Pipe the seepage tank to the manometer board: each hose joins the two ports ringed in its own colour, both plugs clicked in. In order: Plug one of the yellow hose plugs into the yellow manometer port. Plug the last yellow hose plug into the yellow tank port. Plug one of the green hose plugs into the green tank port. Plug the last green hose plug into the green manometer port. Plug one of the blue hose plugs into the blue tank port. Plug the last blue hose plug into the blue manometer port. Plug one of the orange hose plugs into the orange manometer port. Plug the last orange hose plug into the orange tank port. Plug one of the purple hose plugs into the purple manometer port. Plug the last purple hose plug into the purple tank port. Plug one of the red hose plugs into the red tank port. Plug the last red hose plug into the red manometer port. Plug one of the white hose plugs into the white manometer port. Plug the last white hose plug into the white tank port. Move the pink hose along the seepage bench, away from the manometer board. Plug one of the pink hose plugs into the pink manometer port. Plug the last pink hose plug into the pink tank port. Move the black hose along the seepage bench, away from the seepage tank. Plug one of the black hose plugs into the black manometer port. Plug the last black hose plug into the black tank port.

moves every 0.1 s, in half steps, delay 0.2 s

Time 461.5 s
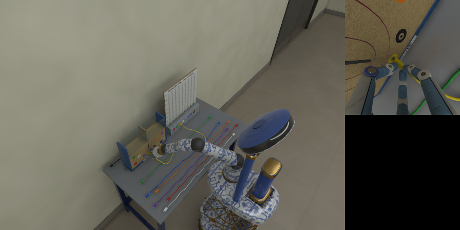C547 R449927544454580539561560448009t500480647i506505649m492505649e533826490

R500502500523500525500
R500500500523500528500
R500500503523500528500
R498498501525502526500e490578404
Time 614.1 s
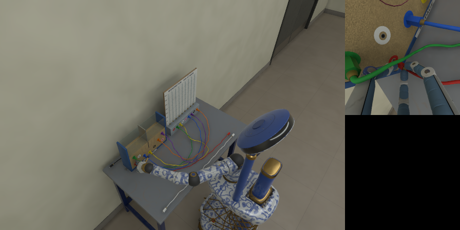C547 R421925514452569554544572447013t500481647i515506649m497508647e527872451

R500500503522500526500
R500500503522500526500t500499500m516493490
R500500503523500528500
R498500504523500528500
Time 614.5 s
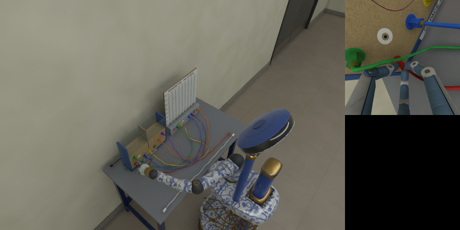C547 R422925514443553562532585457013t500482646i515506649m497508647e531879444

R498502504521498525500
R498500504514498517500
R497500505509500511500
hold
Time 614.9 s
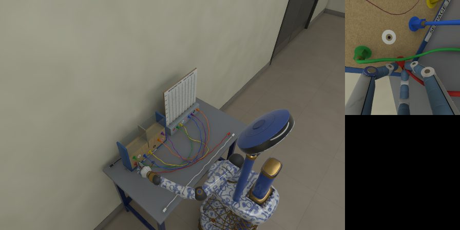C547 R422925513435534568517594470014t500481646i515505649m497508647e537894439

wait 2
R495498507
R494498508
R492498509
R491498511
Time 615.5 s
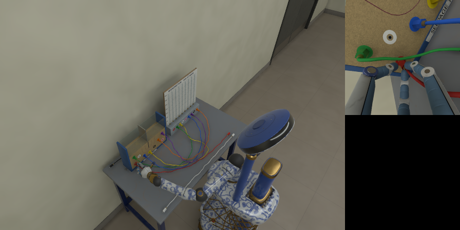C547 R422925513434530569515595472014t500481646i515505649m497508647e538899440

R489498512
R489498512
R489500515
R487500516
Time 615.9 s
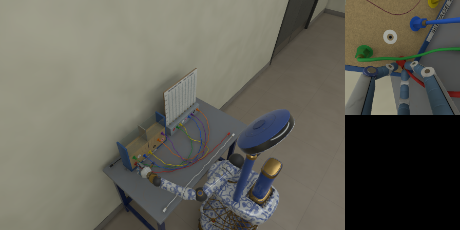C547 R421924513435530569515595472014t500481646i515505649m497508647e538899440

hold
hold
R498498507
R501498504
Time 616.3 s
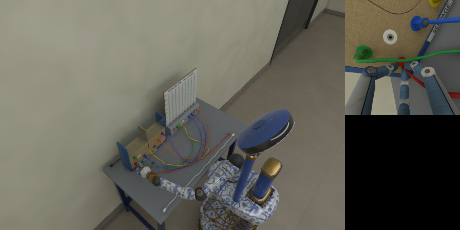C547 R421925514435530569515595472014t500481646i515505648m497508647e537899441

R501498502
R501498502
hold
hold
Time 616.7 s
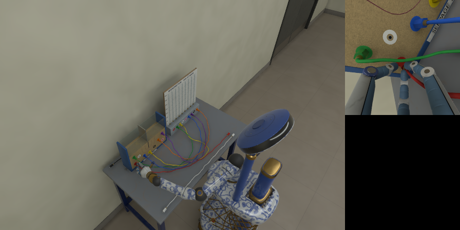C547 R421925514434530569514595472013t500481646i515504648m496507647e538900441

R515490490i503506498m485504499
R532480476t500498500i505508497m481505498
R544460466500502500500i506509497m480505498
R551442471496508498500i504504500m492502501
R556426492485520492500i501501501m500500501
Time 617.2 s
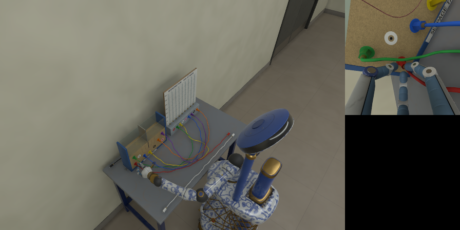C547 R425922511434530569514595473023t500480646i516509646m484510645e542897434

R558414514477532485500i500499501m504499501
R560410528473538483500
R562418537470540483500
R575444547470540486500
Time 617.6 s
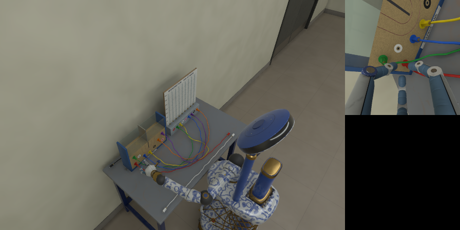C547 R436909509445540573515591462028t500479646i519512646m480511646e544884428

R593470558468542487500
R604494562468540490500e493436516
R611506564470540492500
R611512564470540492500
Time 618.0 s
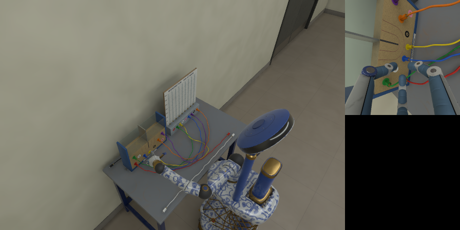C547 R456898520474563573508577436027t500479646i519511646m482510646e541864431

R611512564470540492500
R613514567470540492500
R616514567472538492500
R616514564479534494500
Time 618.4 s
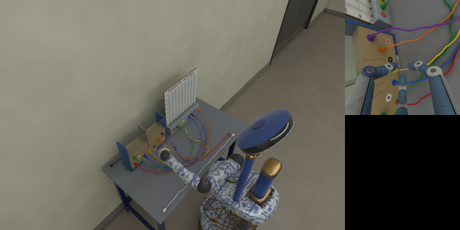C547 R477901531494577563494563422027t500479646i519511646m482510646e539856435

R617514562487530497500
R617514559494526499500
R617516559498522501500
R618516560498522501500
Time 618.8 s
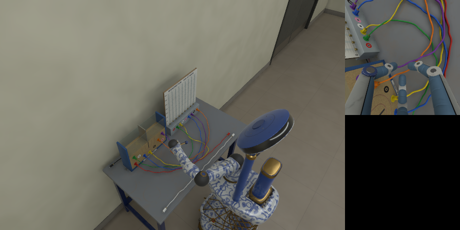C547 R501904544510586550476550417027t500479646i519511646m482510646e536848442

R617514559500522500500
R617514559501522502500
R620516559501522502500
R621516558503520497500
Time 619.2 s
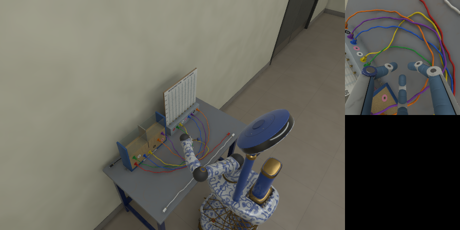C547 R526908556516587546463549421027t500479646i519511646m482510646e535844448

R617516556506518495500
R617514553508516494500
R617514553508516491500
R619516555509516489500e478498583
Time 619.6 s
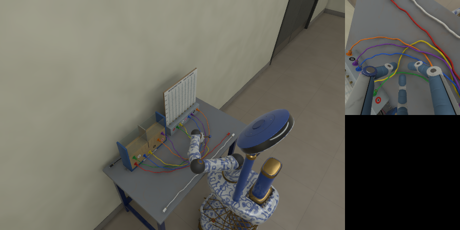C547 R551912568523586545452550428027t500479646i519511646m482510646e531839460

R619516555509514489500e483494595
R616516552508514491500e491488601
R612516550508514491500
R601520546508510491500
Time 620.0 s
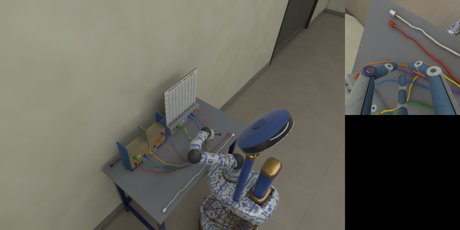C547 R576915579533582546448557436027t500479646i519511646m482510646e527837478

R588526543508506491500
R570532538508504491500e522490591
R557534533505502491500e507520575
R540532526
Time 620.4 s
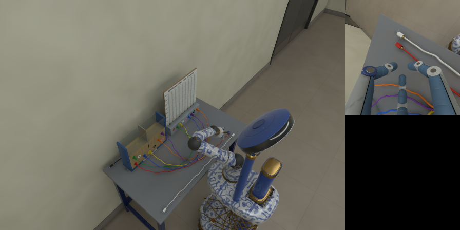C547 R597920588541578548447563443027t500479646i519511646m482510646e530832501

R528528521502498496500
R516516513
R505506506502500499500
hold
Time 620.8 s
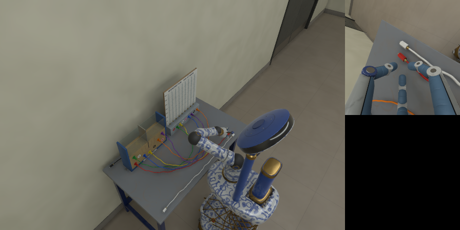C547 R607927594545575549450566444027t500479646i519511646m482510646e529839513

R500500500
hold
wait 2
R512518514
R523536525
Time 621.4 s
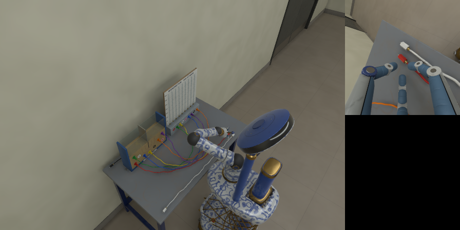C547 R608928595545574550450567445027t500479646i519511646m482510646e529841514

R525544526
R515542518
R508536509
R505528503
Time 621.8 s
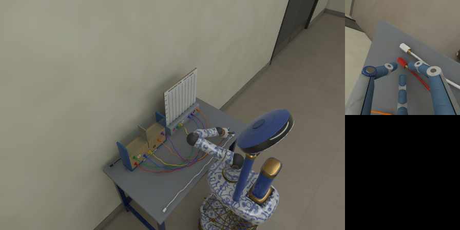C547 R611934599545574549450567445027t500479646i519511646m482510646e528850520

R503516500
Ri501503502m499503502
Ri502505502m499505502
Ri502506503m499506502
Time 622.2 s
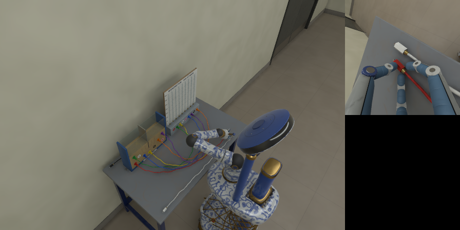C547 R612939600545574550450567445023t500479646i517507645m482506645e527857523

Rt500502501i492499502m508500502
Rt500502500i484495497m517496497
Ri485497497
Ri492501500m507501500
Rt500502500i493502499m505503500
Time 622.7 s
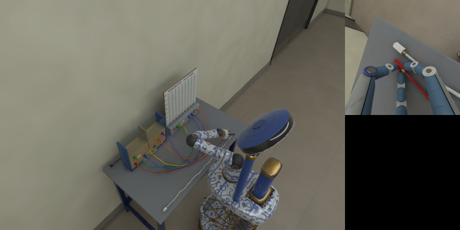C547 R612939600545574550450567445011t500480647i510502645m490502645e527857523

Rm504504500
Rt500501500i494502499m504504500
hold
hold
hold
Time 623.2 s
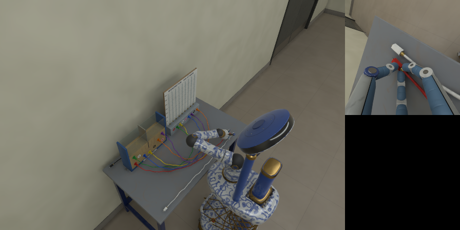C547 R612939600545574550450567445010t500481647i510502647m490502646e527858523

R497484503498496501500
R488464502497492500500
R469446497494484499500i492498497m508499498e500448469
R445438491493472498500i490496496m511496496e498440447
R423452489492464499500i488495496m513496496e494450437
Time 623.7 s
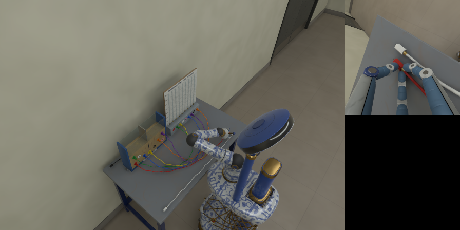C547 R611936600544575550452567443012t500481647i510505648m489505648e527854522

R409468488490460498500i486496496m513496496
R396478488490456498500m514497495
R390486487490456498500
R389490489492456499500e497482437
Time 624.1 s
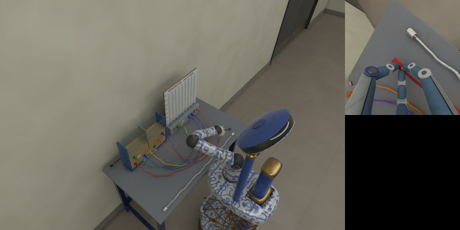C547 R596926598531577555468563429010t500481647i510503649m490503649e526843509

R389490489494456499500e498490442
R386490488497456503500e500490448
R387490490498456504500e501492457
R389492491501456504500
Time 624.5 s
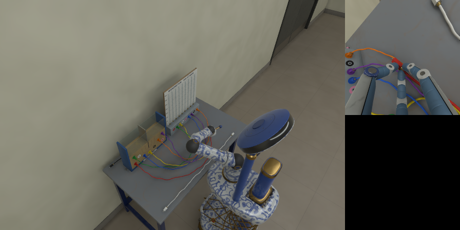C547 R572923596514580558495559419010t500481647i509502650m490503650e526839495

R389492491501454504500
R394492492502454506500
R401490491504456507500e497508484
R404492491505456509500
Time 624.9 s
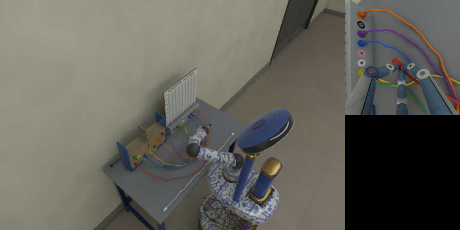C547 R547921594493581559520559422010t500481647i509502650m490503650e526837487

R406494493505456509500
R411498499505456509500
R416504505505458509500
R429518518505462509500
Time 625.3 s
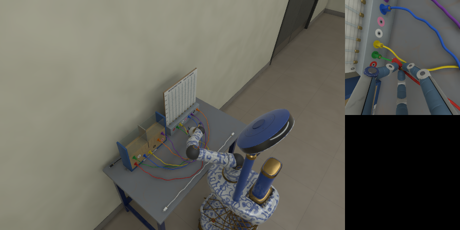C547 R525920592471578556540563433010t500481647i509502650m490503650e525839484

R443530532502470509500e485544557
R459530535502480506500
R472522529501488504500
R486510517
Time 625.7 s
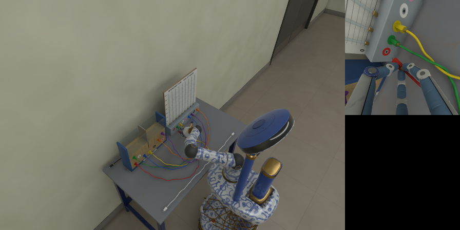C547 R509922595452574547553567448010t500481647i509502650m490503650e523845492

R495504509
R500502503500500500500
hold
hold
